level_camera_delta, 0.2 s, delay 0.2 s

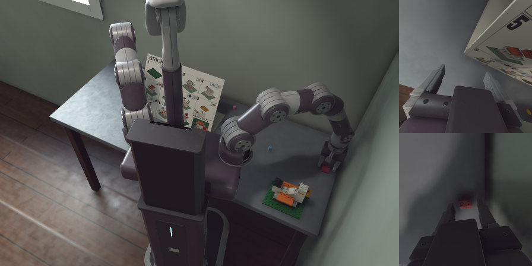R 571 1218 879, 0 100 0, 91 0 -42, 53. L -317 1152 1232, 0 100 0, 97 0 -23, 94. Base. Camera 1252, 0 75 66, 100 0 0

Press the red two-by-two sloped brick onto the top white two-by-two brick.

R500513500500500500500 L500500500500500500500 B500500500
